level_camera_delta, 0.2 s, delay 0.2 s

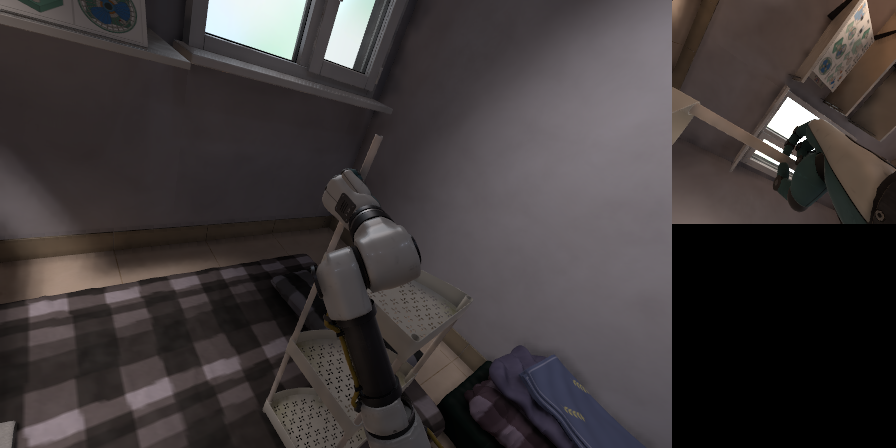R 116 212 547, 38 4 93, -92 -8 38, 0, tips 18 36 105, 20 58 106, 6 45 62, -10 43 56, -20 38 54. Base. Head -41 6. Camera 1062, 16 46 87, 94 -33 0

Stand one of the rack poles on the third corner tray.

R497500492505500498499t503516490i502484490m500500500r500500499l501500500 B500500500
